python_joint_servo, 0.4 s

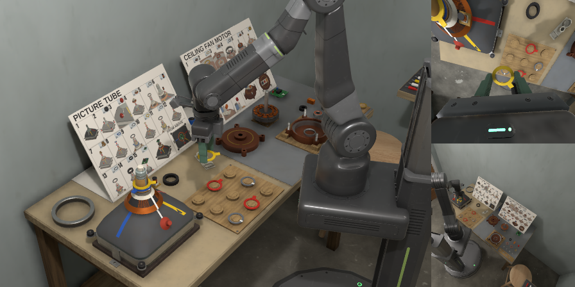R joints -24 23 103 0 54 28, 435 94 241, -1 0 -100, -8 -100 0, 49. Torso joints 493. Base. Camera 152 1361 1198, 16 -80 -58, -98 -20 0
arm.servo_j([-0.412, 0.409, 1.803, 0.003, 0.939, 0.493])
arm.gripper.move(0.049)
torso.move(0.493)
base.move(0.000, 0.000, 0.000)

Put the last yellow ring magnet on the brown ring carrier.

arm.servo_j([-0.457, 0.557, 1.451, 0.002, 1.142, 0.621])
arm.gripper.move(0.039)
